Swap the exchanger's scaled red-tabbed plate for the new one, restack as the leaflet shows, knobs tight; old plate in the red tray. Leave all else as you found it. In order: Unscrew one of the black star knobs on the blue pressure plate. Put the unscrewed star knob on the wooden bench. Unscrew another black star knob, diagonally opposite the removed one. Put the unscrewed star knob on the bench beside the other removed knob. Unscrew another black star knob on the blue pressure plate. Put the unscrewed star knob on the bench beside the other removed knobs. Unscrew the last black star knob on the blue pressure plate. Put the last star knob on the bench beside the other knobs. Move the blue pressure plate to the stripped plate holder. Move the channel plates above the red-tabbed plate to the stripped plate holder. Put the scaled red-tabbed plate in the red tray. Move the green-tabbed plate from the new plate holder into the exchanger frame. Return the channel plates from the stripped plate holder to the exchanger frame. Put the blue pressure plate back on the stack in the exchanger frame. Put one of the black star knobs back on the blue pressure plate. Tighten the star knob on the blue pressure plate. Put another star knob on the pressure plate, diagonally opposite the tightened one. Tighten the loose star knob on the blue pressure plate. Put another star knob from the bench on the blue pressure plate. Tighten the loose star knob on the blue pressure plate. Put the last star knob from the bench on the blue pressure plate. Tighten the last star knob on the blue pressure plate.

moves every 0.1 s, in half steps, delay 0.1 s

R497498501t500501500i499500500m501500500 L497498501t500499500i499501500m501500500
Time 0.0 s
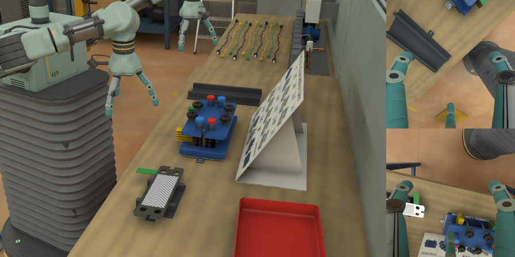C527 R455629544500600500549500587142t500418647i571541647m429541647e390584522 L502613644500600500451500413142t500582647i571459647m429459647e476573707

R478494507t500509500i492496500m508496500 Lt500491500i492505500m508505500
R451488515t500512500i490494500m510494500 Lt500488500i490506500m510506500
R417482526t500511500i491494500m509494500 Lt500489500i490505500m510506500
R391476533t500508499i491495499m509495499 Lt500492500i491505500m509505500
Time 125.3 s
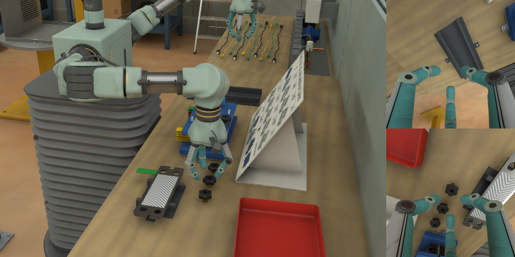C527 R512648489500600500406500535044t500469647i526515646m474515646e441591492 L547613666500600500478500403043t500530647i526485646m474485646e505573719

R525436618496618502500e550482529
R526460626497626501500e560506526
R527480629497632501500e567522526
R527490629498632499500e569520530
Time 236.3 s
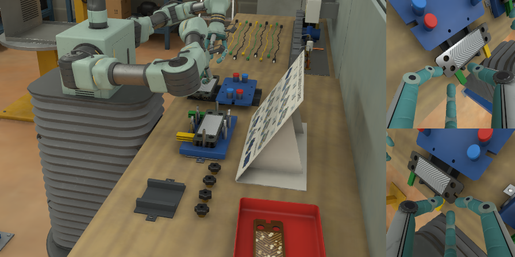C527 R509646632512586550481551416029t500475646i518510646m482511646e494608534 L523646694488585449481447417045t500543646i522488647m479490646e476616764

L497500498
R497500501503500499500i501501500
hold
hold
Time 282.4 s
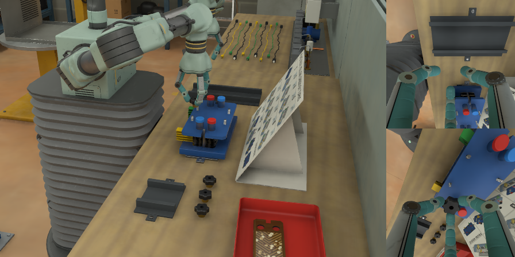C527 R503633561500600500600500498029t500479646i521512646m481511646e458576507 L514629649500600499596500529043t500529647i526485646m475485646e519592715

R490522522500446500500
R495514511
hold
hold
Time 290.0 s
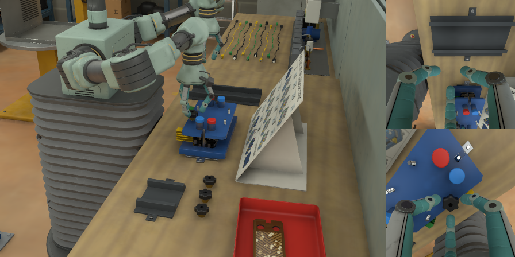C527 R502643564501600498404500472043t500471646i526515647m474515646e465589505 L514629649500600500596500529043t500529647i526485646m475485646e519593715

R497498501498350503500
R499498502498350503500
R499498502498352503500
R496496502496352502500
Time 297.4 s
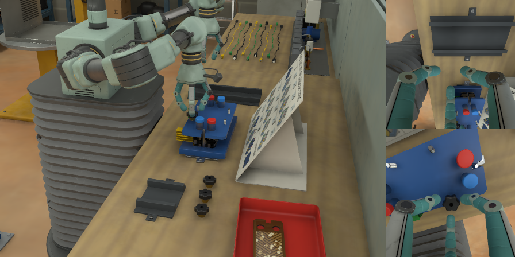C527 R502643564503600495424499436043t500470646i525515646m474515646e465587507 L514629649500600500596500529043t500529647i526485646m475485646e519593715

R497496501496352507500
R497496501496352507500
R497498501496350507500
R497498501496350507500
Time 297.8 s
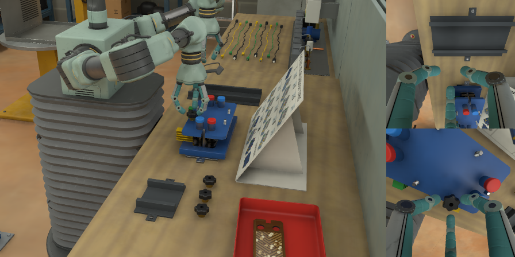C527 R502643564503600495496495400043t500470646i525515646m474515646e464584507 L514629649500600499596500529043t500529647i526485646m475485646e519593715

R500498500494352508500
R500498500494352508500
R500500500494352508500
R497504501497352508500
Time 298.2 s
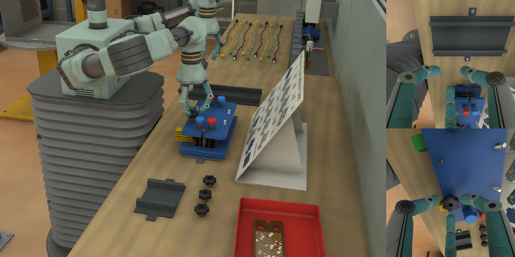C527 R502643564503600495572494431043t500470646i525515646m474515646e463581508 L514629649500600500596500529043t500529647i526485646m475485646e519593715

R497510501497352508500
R497514501497360508500
R497512501497398505500
R497506501499442502500
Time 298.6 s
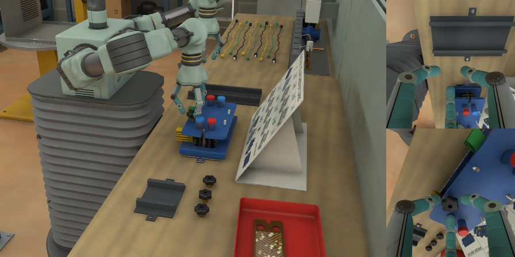C527 R502645564502600495600498505043t500470646i525515646m474515646e463580508 L514629649500600499596500529043t500529647i526485646m475485646e519593715

R497502501
hold
hold
hold
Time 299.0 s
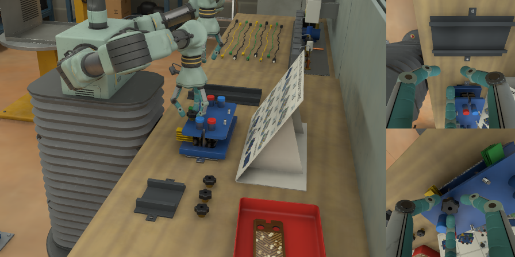C527 R502646564503600495598498521043t500470646i525515646m474515646e463580508 L514629649500600499596500529043t500529647i526485646m475485646e519593715

R499496502499502502500t500504500i496498500m503498500
hold
Rt500504500i496498500
Rt500504500i496498500m503498500
Rt500504500i496498500
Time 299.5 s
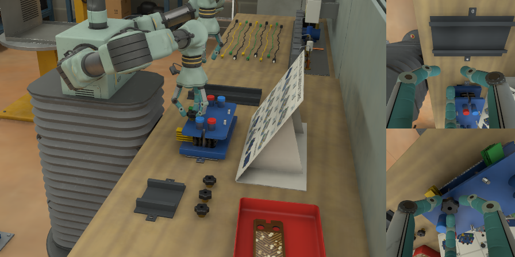C527 R502646564502600495598499521036t500474646i522513646m477513646e463580508 L514629649500600499596500529043t500529647i526485646m475485646e519593715

R498498499500504500500t500499500i496498500m503498500
R498498499501524498500i496497500m499501500
R498498499501550498500t500507497i493495496m507496497
R497498501501588496500t500520492i478487487m522487489
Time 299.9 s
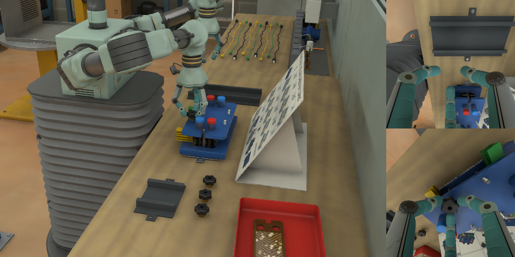C527 R502646564502600495599499515033t500474646i519510647m478513646e463581508 L514629649500600499596500529043t500529647i526485646m475485646e519593715

R497498501502618494500t500522491i475487484m524485486
R497498501503638492500t500522490i473486483m525484485
R497498501504646491500t500522489i471486481m526482483
R497498501503648492500t500523488i469485479m528480481
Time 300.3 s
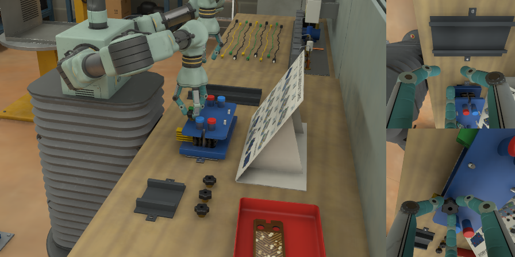C527 R502646564502600495588496453029t500478646i519509646m481514646e464583508 L514629649500600499596500529043t500529647i526485646m475485646e519593715

R497496501503648492500t500526486i466483475m531478477
R497496501503648492500t500528483i463482471m534476473
R496496499503650492500t500529482i461481469m535474471
R496496499503650492500i461482469m534474471
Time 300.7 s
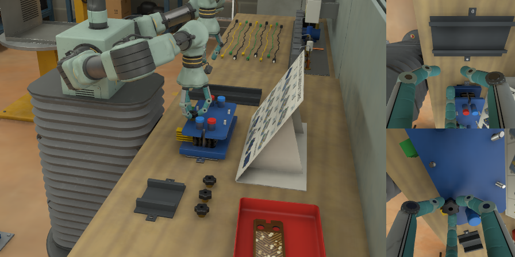C527 R503646564502600495524495403028t500479645i519509646m482515645e465586507 L515629649500600500596500529043t500529647i526485646m475485646e519593715

R494496501503650492500t500529483m534473471
R494496501503648492500
R494496501501648491500
R495496504501648491500
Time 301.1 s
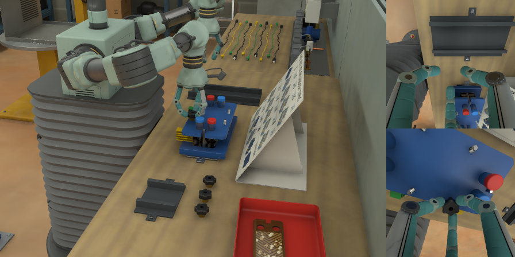C527 R503646564501600495444497417028t500479645i519508646m482515645e466589506 L515629649500600500596500529043t500529647i526485646m475485646e519593715

R495496504501648491500i460484468m532473472
R495496504503648492500
R495496504503648492500
R497496505503648492500i459485468m531472473
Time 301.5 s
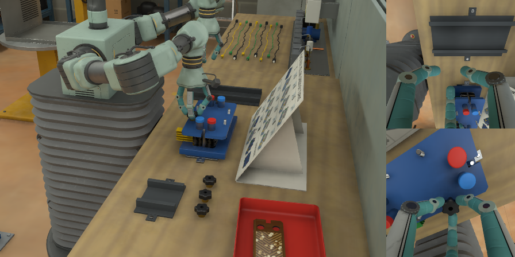C527 R502646564502600495401501486028t500479645i519508646m483515644e467593506 L514629648500600500596500529043t500529647i526485646m475485646e519593715

R497496505501648491500
R498496506501648491500
R498496506501648491500
R499496504503648492500t501531482i459486469m531473474
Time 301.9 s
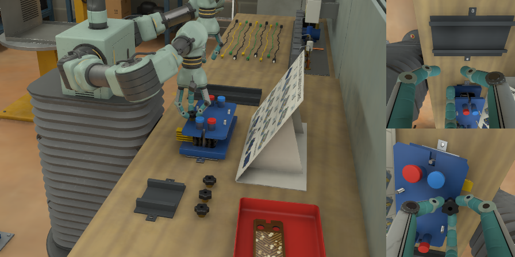C527 R502646564502600495424504564028t500478646i519508646m482514644e469598505 L514629648500600500596500529043t500529647i526485646m475485646e519593715

R501496506503648492500
R501496506503648492500
R502496504501642491500
R502496504502602494500
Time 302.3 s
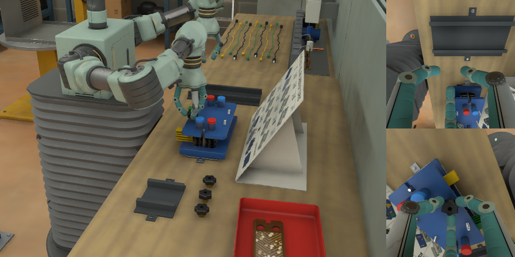C527 R502646564502600496497505600028t500478646i516511645m479511645e470603506 L514629649500600500596500529043t500529647i526485646m475485646e519593715

R503496502499558497500t501531481i464481471m536479473
Ri467478472m539483472
Ri470477473m541485472
R504496501
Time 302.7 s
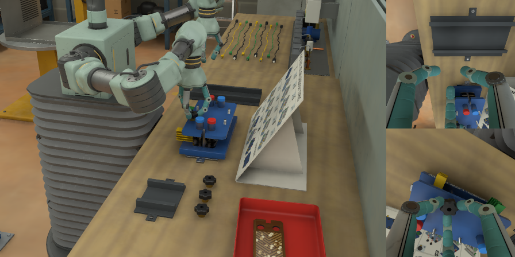C527 R501646564501600495532504595028t500478646i512515645m476507645e471604506 L514629649500600499596500529043t500529647i526485646m475485646e519593715

R504496501499498497500i470476472m541485472
hold
Ri470475472m541486472
R504494501t500517492i482486489m523491489
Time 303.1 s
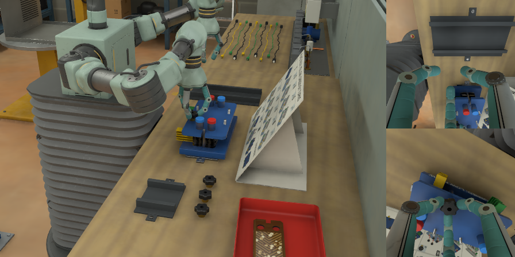C527 R501646564501600495532504595028t500478646i514513645m477508645e471604506 L514629649500600500596500529043t500529647i526485646m475485646e519593715

R504490501t500501500i499500500m500499500
R502484501500486500500t500499500i499502500m498499500
R502480501500464500500t500498500i500502499m497500500
R502480501499430502500t500497499i500502499m496501500
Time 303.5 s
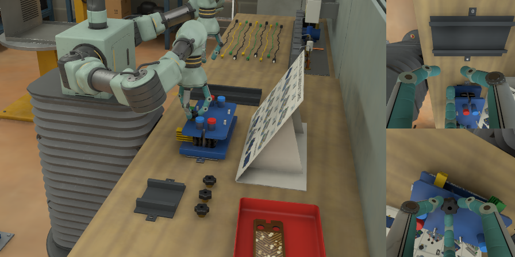C527 R502645564502600495529504596033t500476647i517515647m476509646e471603506 L514629649500600500596500529043t500529647i526485646m475485646e519593715

R499486502497394505500t500496499i506502499m497503500
R499492502496368507500t500495500i509501500m499504501
R497496501497356508500t500497501i508500501m500504501
R497498501497354508500i505499501m501503501
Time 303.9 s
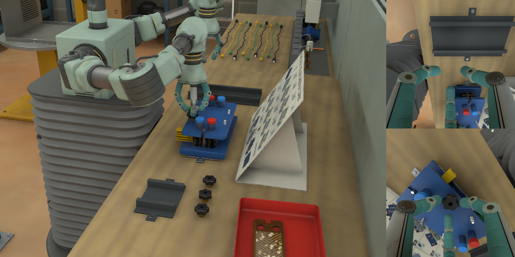C527 R502643564502600494472506596042t500471646i523517646m473512646e470597506 L514629649500600500596500529043t500529647i526485646m475485646e519593715

R497498501497352508500m501502500
R497498501497352508500i501499500
R497496501497352508500
R497496501497352508500
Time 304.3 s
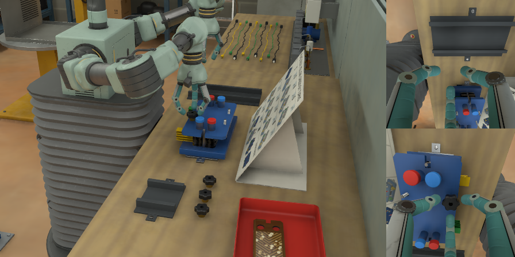C527 R502643564502600495410504544044t500470647i526515646m474514647e468593506 L514629649500600500596500529043t500529647i526485646m475485646e519593715

R497498501498352506500
R497498501498350506500
R497498501497352508500
R497496501497352508500
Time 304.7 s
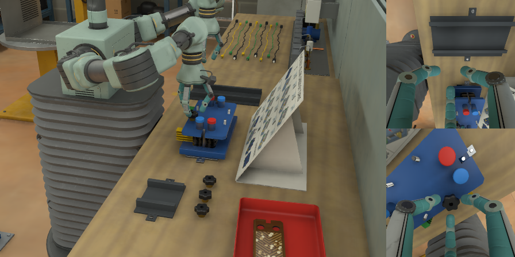C527 R502643564502600495407500463044t500470647i526515646m474514647e466589506 L514629649500600499596500529043t500529647i526485646m475485646e519593715

R499498502497352508500
R499498502498352506500
R497498501497352508500
R497496501497352505500
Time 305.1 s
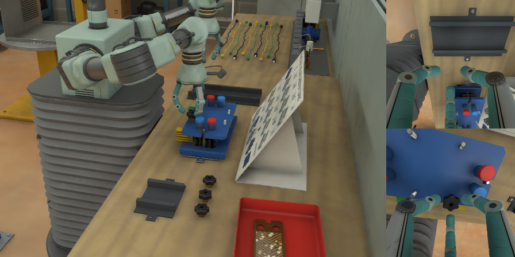C527 R502643564502600495465496406044t500470647i526515646m474514647e465585507 L514629649500600499596500529043t500529647i526485646m475485646e519593715

R497496501497350508500
R499498502497350508500
R500498500497352508500
R498500499497352508500
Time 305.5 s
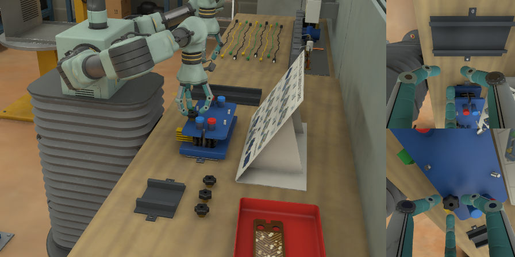C527 R502643564502600495547495412044t500470647i526515646m474514647e464582508 L514629649500600500596500529043t500529647i526485646m475485646e519593715

R498502499497352508500
R497508501497352508500
R497514501497352508500
R497514501498376506500
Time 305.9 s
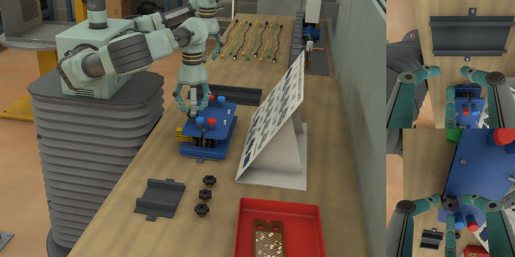C527 R502644564502600495594497466044t500470647i526515646m474514647e463581508 L514629649500600499596500529043t500529647i526485646m475485646e519593715

R497508501498420503500
hold
hold
hold
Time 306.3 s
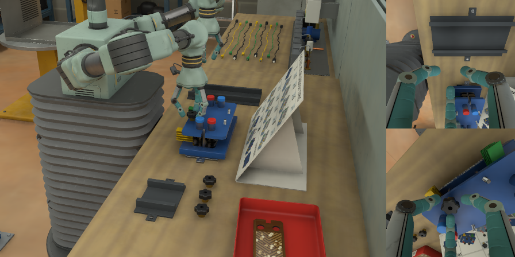C527 R502646564502600495598499521044t500470647i526515646m474514647e463580508 L514629649500600500596500529043t500529647i526485646m475485646e519593715

hold
Rt500505500i496498500m504498500
R499498502503500499500
Rt500505500i496498500m504498500
Rt500505500i496497500m504498500
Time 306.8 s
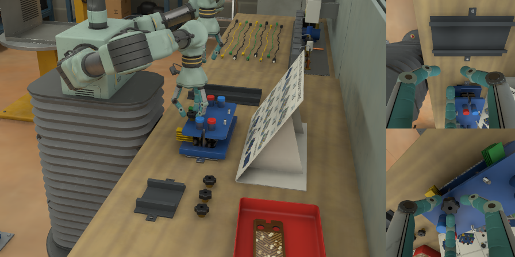C527 R502646564502600495598499521036t500475647i523514646m477513647e463581508 L514629649500600499596500529043t500529647i526485646m475485646e519593715

R498498499t500501500i496497500m501500500
R498498499500504500500
R498498499498524499500i496498500
R497498501499550497500t500508497i492496497m509495497
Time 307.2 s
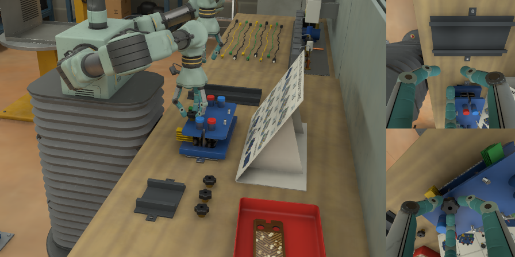C527 R502646564502600496598499520033t500475647i520511647m478513647e463581508 L514629649500600499596500529043t500529647i526485646m475485646e519593715

R497498501501588496500t500520491i478488487m523486487
R497498501503618495500t500526487i471484480m530482481
R499498502504638493500
R499498502503646492500i471484481m528482481
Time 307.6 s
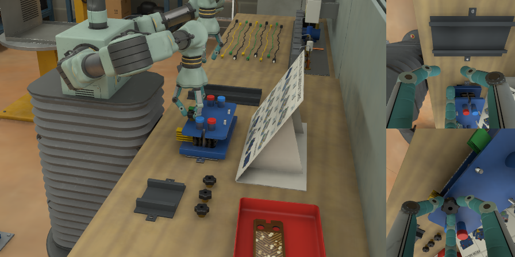C527 R502646564502600495596497472028t500478646i519510646m481513646e464583507 L514629649500600500596500529043t500529647i526485646m475485646e519593715

R499498502503648492500t500525486i469483478m530480479
R497498501503648492500t500528484i466482474m533478475
R497496501503648492500t500530482i463480470m536477471
R497496501503648492500t500531482i462479469m536476470
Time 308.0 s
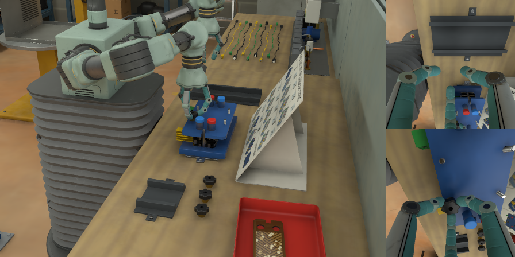C527 R502646564502600495544495410028t500479646i519510646m481513646e465586507 L514629649500600499596500529043t500529647i526485646m475485646e519593715

R497496501503648492500
R497496501503650492500t500530482
R496496502503650492500
R496496502503650492500
